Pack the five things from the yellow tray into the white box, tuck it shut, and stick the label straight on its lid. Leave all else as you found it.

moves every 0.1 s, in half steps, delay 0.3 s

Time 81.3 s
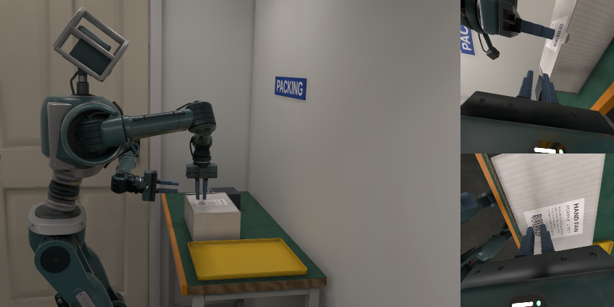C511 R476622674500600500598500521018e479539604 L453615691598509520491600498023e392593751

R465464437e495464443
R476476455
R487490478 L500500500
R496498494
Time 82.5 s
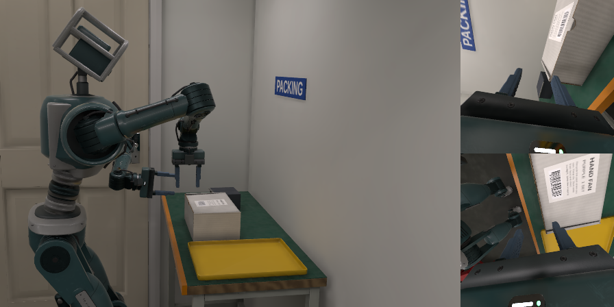C511 R466607655500600500598500520059e478525585 L451614695598509520491600498060e386589756

hold
hold
hold
hold
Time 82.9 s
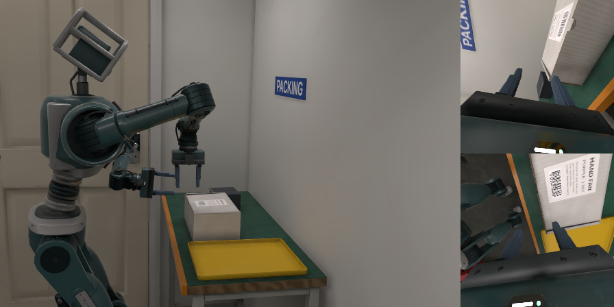C511 R466607655500600500598500520059e478525585 L451614695598509520491600498060e386589756

done
